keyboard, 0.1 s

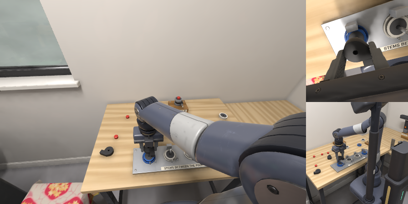R -17 489 301, 0 100 0, 100 0 9, 46. Base. Camera 584, 0 62 79, 100 0 0

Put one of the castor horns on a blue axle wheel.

> f4 x9
